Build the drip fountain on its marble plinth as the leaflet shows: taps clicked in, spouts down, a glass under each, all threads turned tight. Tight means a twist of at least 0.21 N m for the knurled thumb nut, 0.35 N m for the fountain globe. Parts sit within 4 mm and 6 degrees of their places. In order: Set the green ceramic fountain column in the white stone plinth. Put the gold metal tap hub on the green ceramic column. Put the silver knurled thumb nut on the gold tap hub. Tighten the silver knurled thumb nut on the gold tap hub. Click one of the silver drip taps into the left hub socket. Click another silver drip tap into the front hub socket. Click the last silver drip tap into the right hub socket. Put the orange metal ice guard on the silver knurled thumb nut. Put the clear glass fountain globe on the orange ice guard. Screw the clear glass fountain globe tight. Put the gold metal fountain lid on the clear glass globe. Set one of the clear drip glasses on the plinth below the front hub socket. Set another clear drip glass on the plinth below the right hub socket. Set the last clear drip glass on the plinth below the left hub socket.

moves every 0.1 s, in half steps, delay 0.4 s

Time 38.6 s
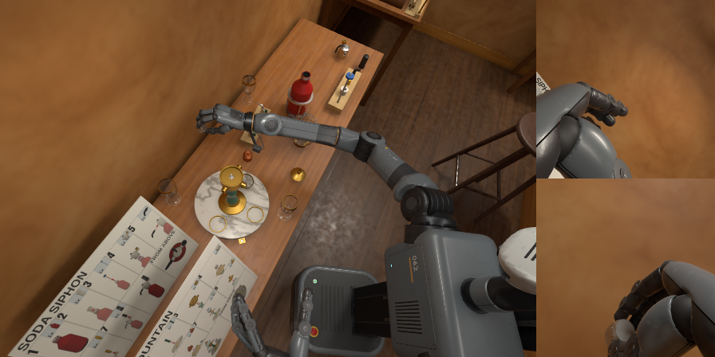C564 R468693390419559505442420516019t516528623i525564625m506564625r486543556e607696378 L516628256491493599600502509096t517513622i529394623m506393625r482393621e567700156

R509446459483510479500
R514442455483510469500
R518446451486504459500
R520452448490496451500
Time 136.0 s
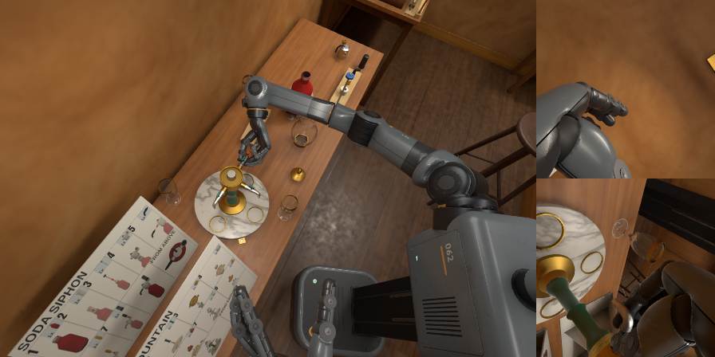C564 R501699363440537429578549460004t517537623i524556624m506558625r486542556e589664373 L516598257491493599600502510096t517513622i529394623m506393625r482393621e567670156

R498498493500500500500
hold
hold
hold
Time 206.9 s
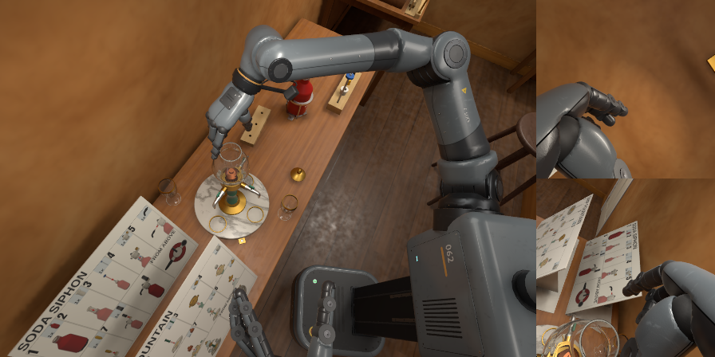C564 R492643346500600500425500434069t517490623i529604624m506545584r487540567e596595366 L516598256491493599600502510096t517513622i529394623m506393625r482393621e567670156

R527502534498522499500t500512502i499488501
R557508567496544499500t500514502i499485501
R578518579493554499500t500510500i499488500
R585530576490556497500i499488500
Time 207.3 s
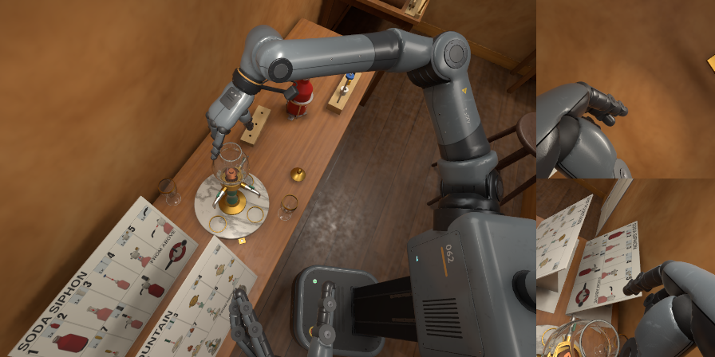C564 R492643345500600500425500434071t517487622i529605624m506544575r487540567e596595366 L516598256491493599600502510096t517513622i529394623m506393625r482393621e567670156

R585544566488556496500i499489500
R584558558488556496500t500503498i500495500
R583572550487554497500t500509500i500495500e604602523
R584582545484552498500t500508500i500499500
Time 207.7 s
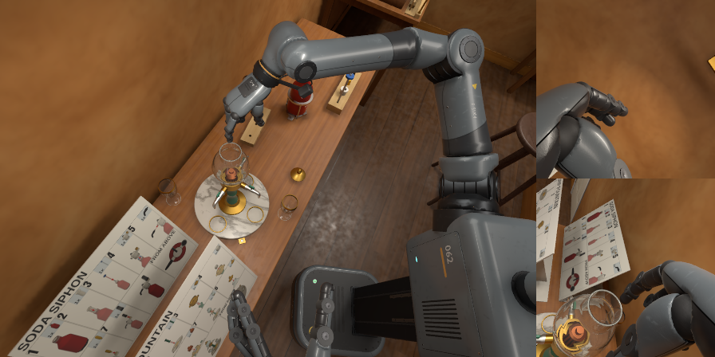C564 R502645357500600497410499457049t517501625i527589625m506544575r487540567e612599375 L515598255491493599600502510096t517513622i529394623m506393625r482393621e567670156

R584590542481552498500t500506500i499491499m500500499r500500499e599590491
R579596536480548500500t500499500i500499500r500500501e591596477
R573602534479546501500t500502500r500500501e585596465
R570602537478544503500t500503500e583590453
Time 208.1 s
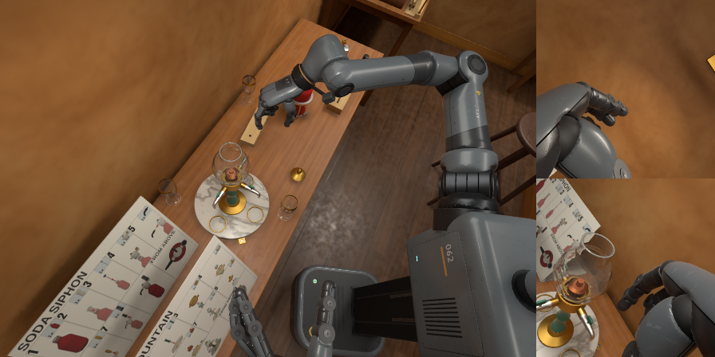C564 R521658370499599487400498498038t517507624i527580625m506544575r487540567e635621384 L515598256491493599600502510096t517513622i529394623m506393625r482393621e567670156

R572600538475544503500t500504500i500501500m500500501e581590439
R573598539472544506500t500509499i499490498m500500499r500500498
R576596539470544509500t500502500i500499500m500500501r500500499e571566419
R580592537467544513500i500502500e561578403
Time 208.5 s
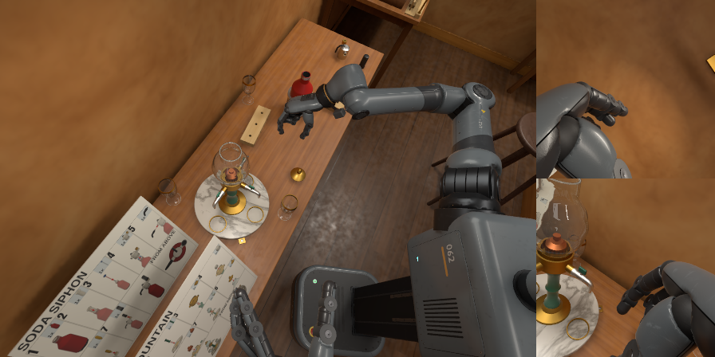C564 R538679378491596474406501535032t517511624i526576625m506544574r487540567e656642379 L516598256491493599600502510096t517513622i529394623m506393625r482393621e567669156

R577596525468542515500t500497500m500500501e552574394
R572604508468540518500e544554398
R562608485468538518500t500499500
R550606465471534518500
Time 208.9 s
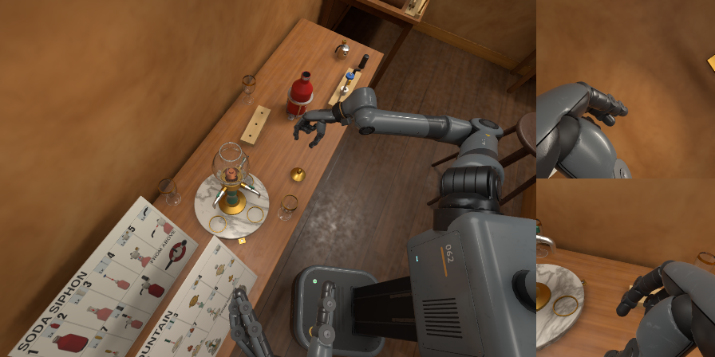C564 R554701386474588460423507564023t517518623i526572624m506544574r487540566e673659364 L516598256491493599600502510096t517513622i529394623m506393625r482393621e567669156

R529568472483522512500
R511524489
hold
hold
